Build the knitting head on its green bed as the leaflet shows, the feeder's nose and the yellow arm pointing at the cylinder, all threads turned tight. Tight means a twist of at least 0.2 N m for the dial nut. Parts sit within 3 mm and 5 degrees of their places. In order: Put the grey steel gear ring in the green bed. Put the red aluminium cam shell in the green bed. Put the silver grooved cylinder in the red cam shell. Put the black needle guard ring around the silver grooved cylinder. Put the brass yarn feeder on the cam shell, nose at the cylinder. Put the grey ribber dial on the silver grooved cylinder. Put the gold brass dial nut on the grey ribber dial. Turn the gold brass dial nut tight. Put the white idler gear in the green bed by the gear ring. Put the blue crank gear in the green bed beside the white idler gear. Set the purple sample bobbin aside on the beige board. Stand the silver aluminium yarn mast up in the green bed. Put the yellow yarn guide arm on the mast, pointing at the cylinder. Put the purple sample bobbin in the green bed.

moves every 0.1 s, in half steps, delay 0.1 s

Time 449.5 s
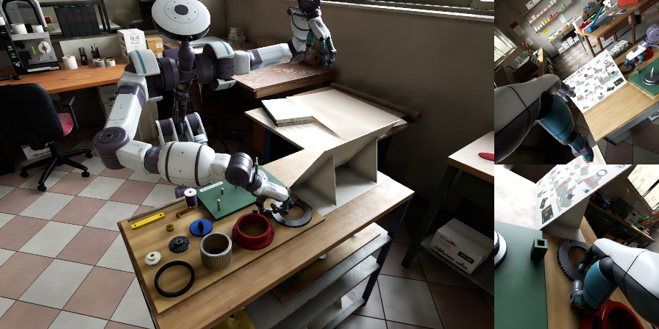C533 R525683441505600500600495499007t525540632i527581635m509554589e385625461 L575579577500600499451500587119t521514652i530370654m506370654e570594691

R500502500i502486494m500500496
Rm500500496
Rm500500496
hold
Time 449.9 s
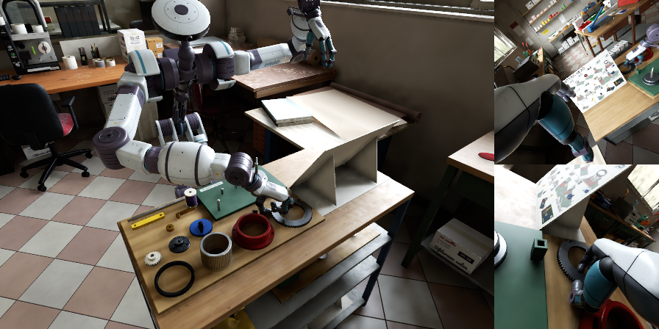C533 R525683441505600500600495499007t524540632i527581635m509554583e385625461 L575579577500600499451500587119t521514652i530370654m506370654e570594691

Rm500500497
hold
Rm500501498
hold
Rm500502498
R500500500
R503490499500498509500
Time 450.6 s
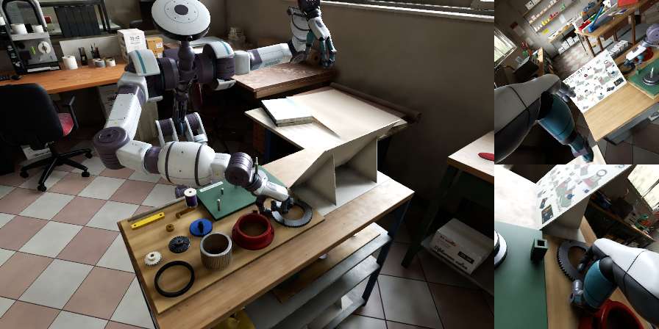C533 R525683441505600500600495499008t524540632i527581635m509556578e385625461 L575579577500600499451500587119t521514652i530370654m506370654e570594691

R505478498500498520500
R510464493500496529500t502514493i502485493
R511454490499492535500
R509452480497484534500
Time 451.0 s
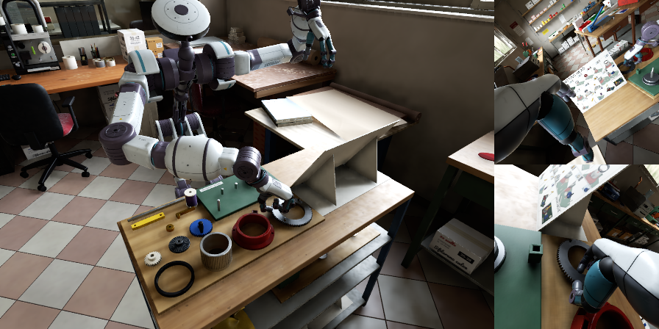C533 R525678440487599500599513502008t524540633i526580635m509556578e396617461 L575579577500600500451500587119t521514652i530370654m506370654e570594691

R506458472496476529500
R502468463496470522500
R500474458495468520500
R491482452496464514500
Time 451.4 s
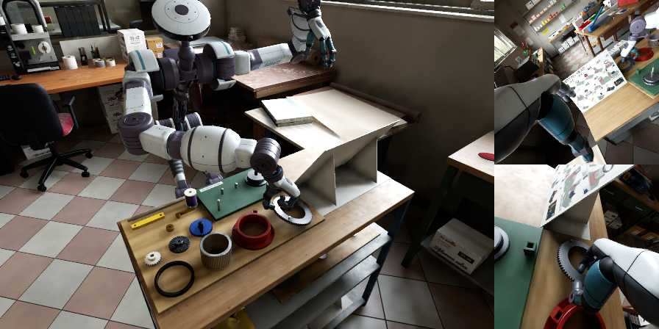C533 R525672432471595493593530521008t524540633i526580635m509556578e411611464 L575579577500600500451500587119t521514652i530370654m506370654e570594691

R483488450499464506500e539486511
R471496453499472502500e507496503
R464500464499482497500e485500493
R467508476502492492500e467512489
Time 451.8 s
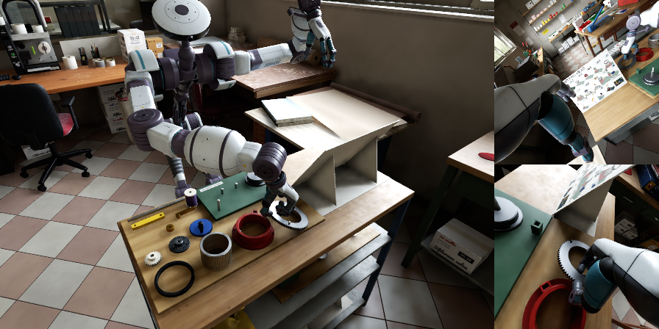C533 R520671423471595486586532539008t525540633i526580635m509556578e414610465 L575580577500600500451500587119t521514652i530370654m506370654e570594691

R477512487507498485500e461520489
R489510495
hold
hold
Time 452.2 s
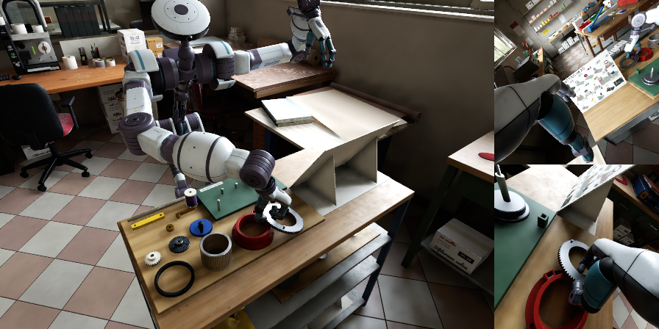C533 R517673422477597489588526541008t525540632i526581635m509556578e409612463 L575579577500600499451500587119t521514652i530370654m506370654e570594691

hold
R500498500
hold
hold
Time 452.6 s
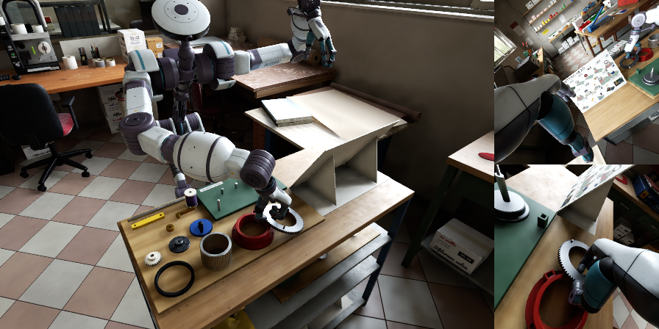C533 R517673421477597489588526541008t525540632i526581635m509556578e409612463 L575579577500600500451500587119t521514652i530370654m506370654e570594691

hold
R500496500500500500500
hold
hold
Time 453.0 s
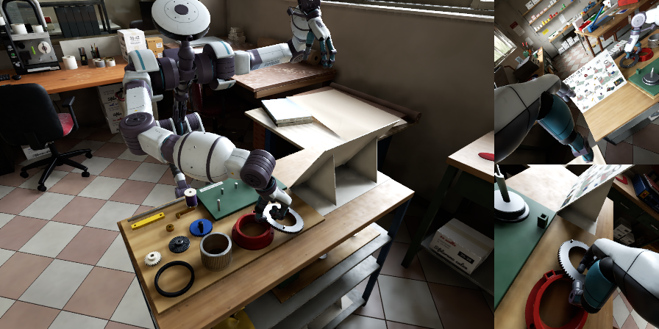C533 R517672421476597489588526541008t525540632i526580635m509556578e410612463 L575579577500600499451500587119t521514652i530370654m506370654e570594691

hold
hold
R500500500t501507497i502492497
Rt501500500i500499500
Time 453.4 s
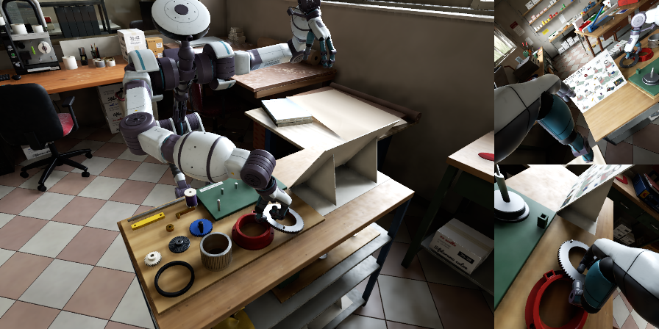C533 R517672421476597489588526541008t525540632i526580635m509556578e410612463 L575579577500600499451500587119t521514652i530370654m506370654e570594691

Rt500499500i500501500
R499500502
Rt500499500i500501500
Rt500499500i500501500
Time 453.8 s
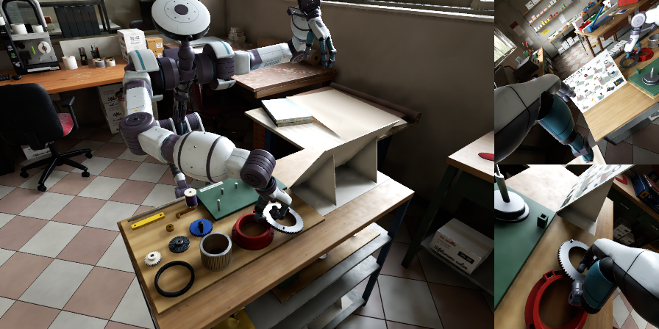C533 R517672422477597489588526541010t525539633i526582636m509556578e409612463 L575579577500600499451500587119t521514652i530370654m506370654e570594691

Rt500494501i499505500m500500501
Rt500490501i499509499m500499506
Rt499490502i499507499m500500507
Rt500494501i500503500m500500507
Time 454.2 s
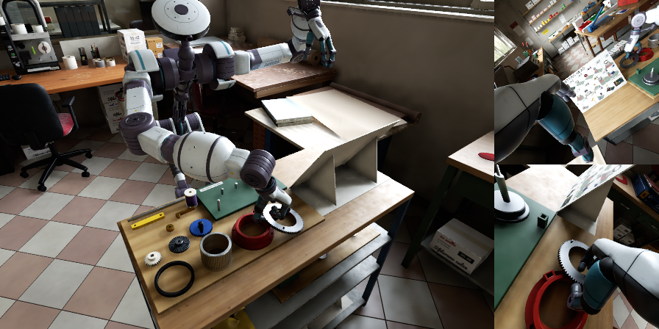C533 R517672422477597489588526541023t525529634i525590635m509555583e409612463 L575579577500600499451500587119t521514652i530370654m506370654e570594691

Rt500497499m500500507
Rt500499499i500499500m500499506
R502490501501500498500m500499505
R507472503
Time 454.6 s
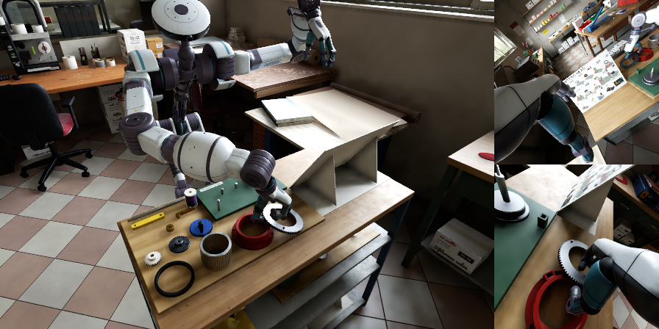C533 R517672422477597489588526541025t524527633i525590635m509555591e409612463 L575579577500600499451500587119t521514652i530370654m506370654e570594691

R513456506
R514450509
R511458505
R505478503
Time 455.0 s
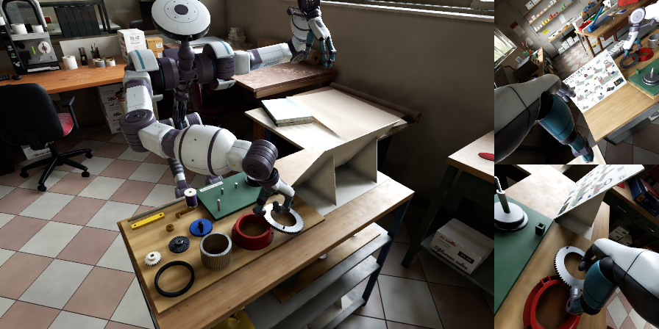C533 R520663423478597489588525541025t524527633i525590635m509554592e411608463 L575579577500600499451500587119t521514652i530370654m506370654e570594691

R502496501
hold
hold
Rt500498501i500503501m500500501
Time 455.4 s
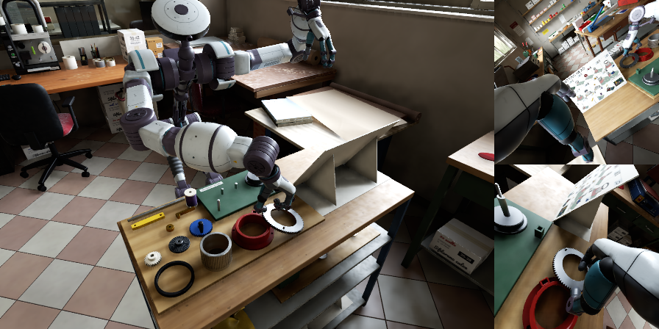C533 R520662423477597489588525541025t524527633i525590635m509554592e411608464 L575579577500600500451500587119t521514652i530370654m506370654e570594691

Rt500486512i499517505m499502513
Rt500465516i501539507m497532540
Rt498446505i504555498m497573542
Rt495447487i506548490m498594522
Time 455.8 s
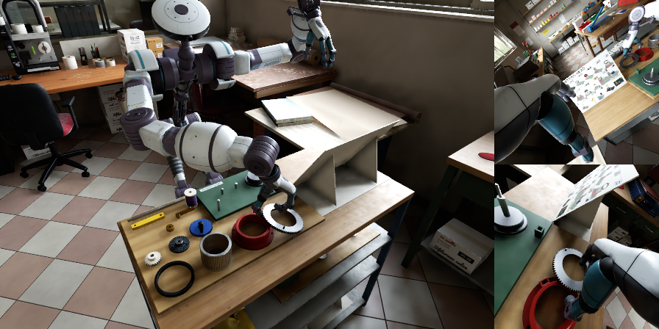C533 R520662423477597489588525541096t524492649i525630642m506586634e411608464 L575579577500600499451500587119t521514652i530370654m506370654e570594691

Rt496465482i504529489m500572499
Rt499484488m501535492
Rm501512495
Rt502498497
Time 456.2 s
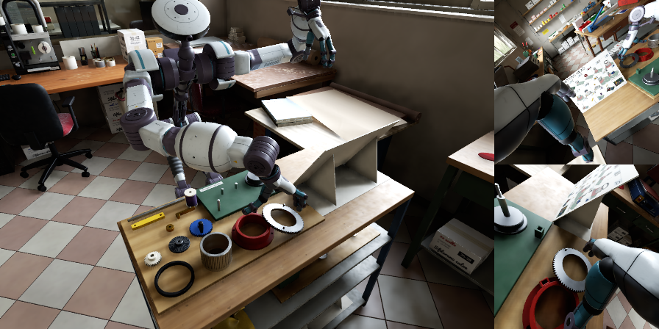C533 R520662423477597489588525541119t521456632i529659631m506658633e411608464 L575579577500600499451500587119t521514652i530370654m506370654e570594691

R500500500501504498500t501505505i501498502m500499502
R504500502498516495500t500510509i501494506m500494506
R507500503496530494500t500509508i500491508m500495505e462496491
R509500504495538491500t500506504i500495505m500495505
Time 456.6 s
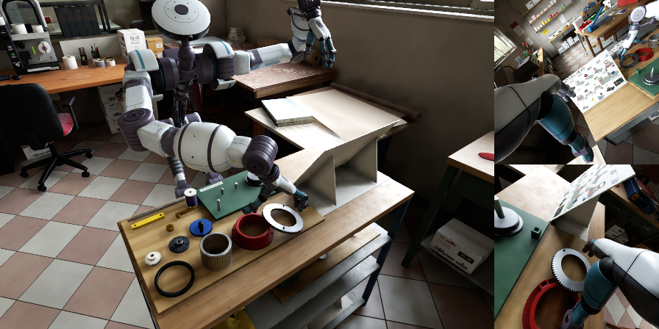C533 R521663423479597491592523531119t521464639i530653637m506655637e408608463 L575579577500600499451500587119t521514652i530370654m506370654e570594691

R509498504493538490500i500495504m500495504
R508500506493538490500t500500499i500499500m500499500
R508498506493538490500t500505502i500495502m500498500
R508498506491538491500t500499500i500499501m500498502
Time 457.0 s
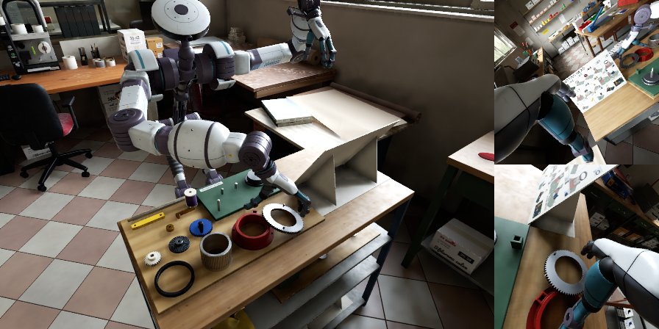C533 R523662424482598492598519503119t522467640i530649640m506651639e401607461 L575579577500600499451500587119t521514652i530370654m506370654e570594691

R510500507490538493500t500499500m500499501e478482494
R510500507490538493500t500504502i500497502m500498501
R510498507492538494500t500498499i500500501m500499501
R510500507492538494500t500499499i499500500m499500500
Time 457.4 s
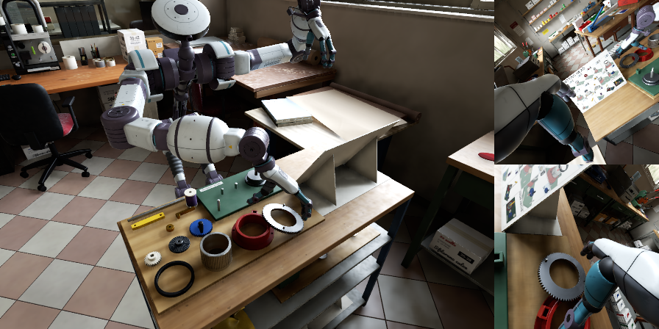C533 R525662426483598490596514475119t522469642i530647642m506649641e397604460 L575579577500600499451500587119t521514652i530370654m506370654e570594691

R510500507489538495500t500502502i500498501m500499501
R510500507488538497500t500498499i500501500m500501500
R512500508490538498500t500498499i500502499m500500501e518484504
R512500508490538498500i500502499e524484505
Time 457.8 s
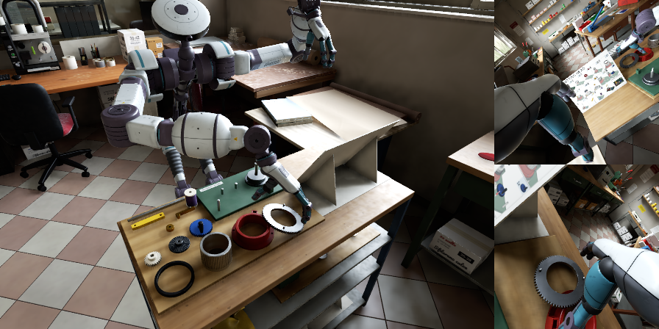C533 R527662427483598488586509449119t522467641i530648641m506650642e399602460 L575579577500600500451500587119t521514652i530370654m506370654e570594691

R510500507489538499500e528486506
R512500508488538501500e540490509
R513498506488540501500e545490512
R512500508488540501500e549492514
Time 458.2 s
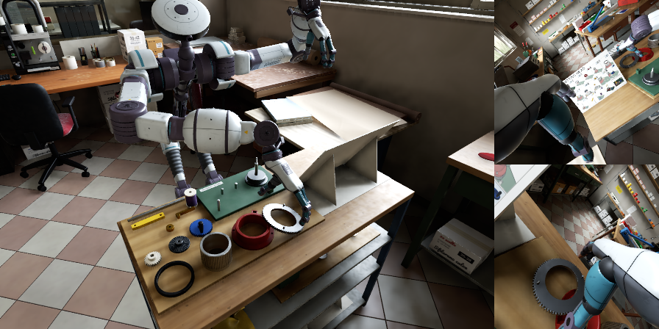C533 R529662428480597486568504427119t522467641i530649641m506649642e406600462 L575579577500600500451500587119t521514652i530370654m506370654e570593691

R512502508488538503500e552494515
R512502508489538504500e560492519
R513502506491534505500e557496520
R509498504494522504500
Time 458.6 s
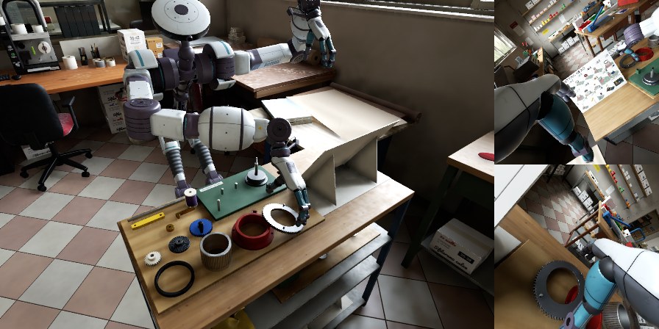C533 R531662429475596486546499411119t522467641i530649641m506649642e417598465 L575579577500600499451500587119t521514652i530370654m506370654e570594691

hold
hold
hold
R503518499500504500500
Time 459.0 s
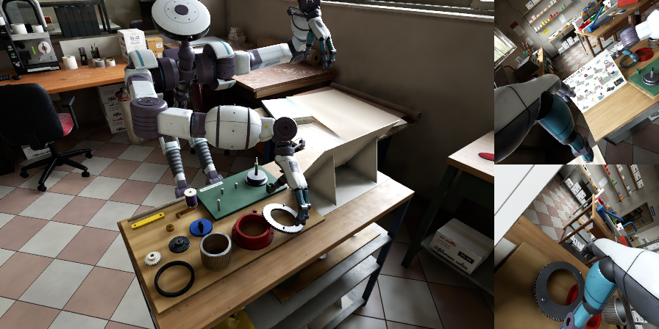C533 R531662429473595485543498410119t522467641i530649641m506649642e419599466 L575579577500600499451500587119t521514652i530370654m506370654e570594691

R507536499500508500500
R505552498502510501500
R500554496502510501500
R494546495
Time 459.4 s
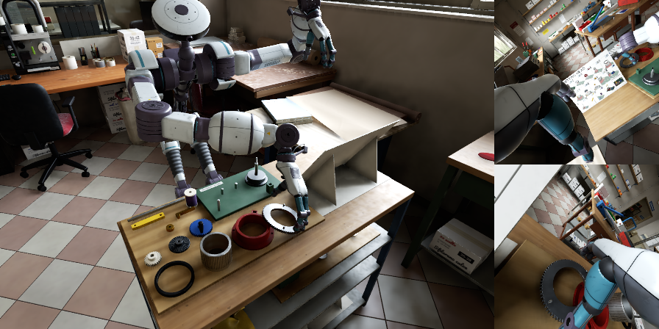C533 R532671429472595488537499407119t522467641i530649641m506649642e422604467 L575580577500600499451500587119t521514652i530370654m506370654e570594691

R492534498e500512500
R494516499
hold
hold
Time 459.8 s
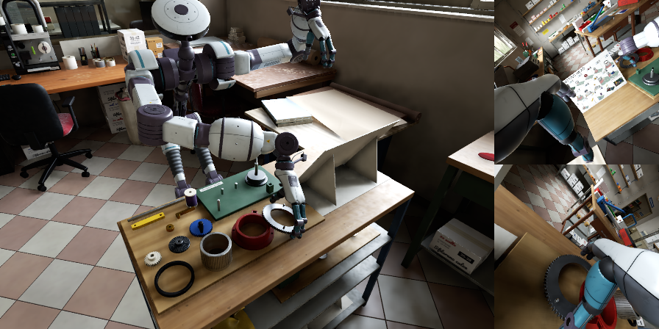C533 R531675429472595488536499407119t522467641i530649641m506649642e422606467 L575579577500600499451500587119t521514652i530370654m506370654e570594691

Rt500502501i500498502m500498502
Rt500505503i500495504m500495504
Ri500494504m500494504
R500500500i500494504m500494504
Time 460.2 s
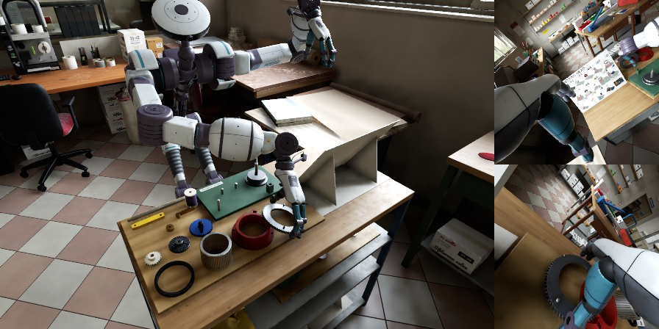C533 R531676429472595488536499407119t522471643i530644645m506645646e422606467 L575579577500600499451500587119t521514652i530370654m506370654e570594691

Ri500495504m500495504
Rt500501500i500495503m500495503
Rt500503501i500494503m500494503
Rt500505502m500494503
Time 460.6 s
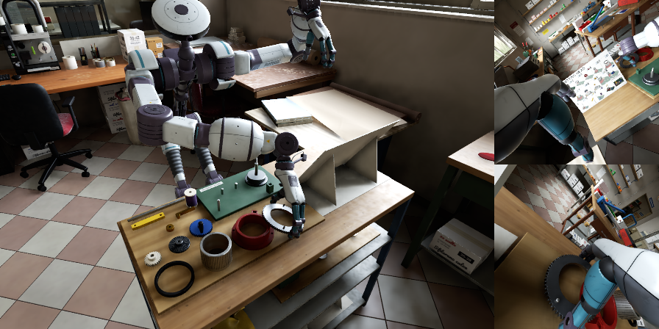C533 R531676429472595488536499407119t522473644i530639648m506638650e422606467 L575579577500600499451500587119t521514652i530370654m506370654e570594691

Rt500502502i501500500m500495503
Rt500504501i500497501m500499499
Rt500513504i500490503m500496499
Rt500522506i499483505m500492500
Rt500523507i499482506m500490502
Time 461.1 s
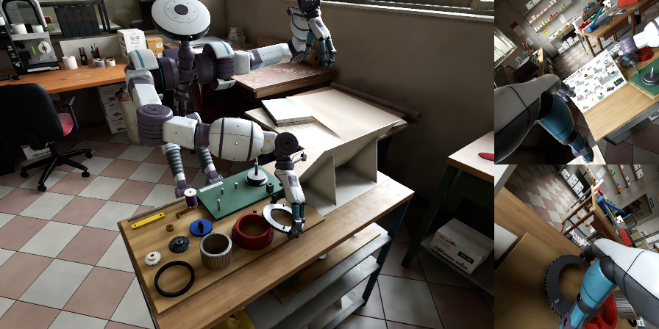C533 R531675429472595488536499407119t522477646i530638648m505637650e422606467 L575579577500600499451500587119t521514652i530370654m506370654e570594691

Rt500522506
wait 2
R504488500i500482505
R508472502
R512452503
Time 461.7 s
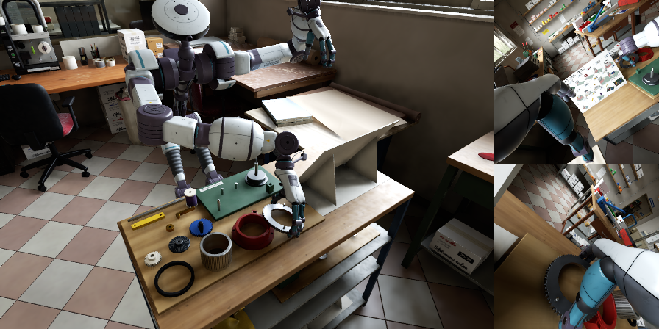C533 R532674429472595489536499407119t523477647i530638649m505637651e422605467 L575580576500600500451500587119t521514652i530370654m506370654e570594691

R507438508498502499500
R493424530500512496500e495462497
R479420556502522492500t498520505i498481505m501490502e487460494
R467422575502530490500e479464493
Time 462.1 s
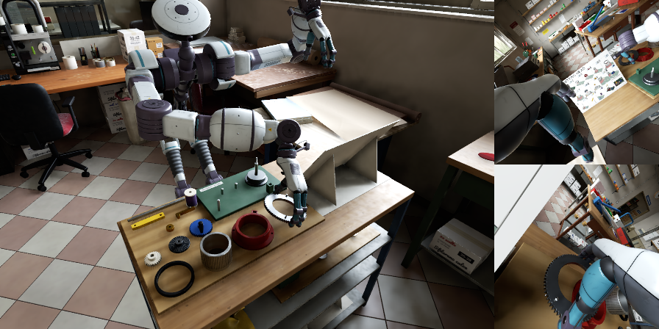C533 R531661434474596490529498404119t523477647i530638649m506637651e421598467 L575579576500600499451500587119t521514652i530370654m506370654e570594691

R462434586504532491500e481476493
R462436588503534488500e483474494
R463434589503536488500e489446499
R461434590502536490500e495408506
